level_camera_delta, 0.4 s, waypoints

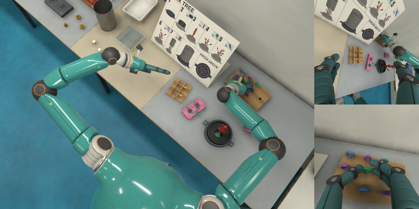R 435 1179 523, 62 58 53, 75 -24 -62, 17, tips 0 -17 145, 12 15 146, -12 20 147. L -10 1037 516, 78 62 3, 56 -69 -46, 126, tips 0 73 146, 12 -71 147, -12 -72 147. Base. Camera 1236, -1 95 32, 100 1 0

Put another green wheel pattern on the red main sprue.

R497460496495496500486t500504499i500500500m500496499 L500500500500500500500t500500500i500500500m500500500
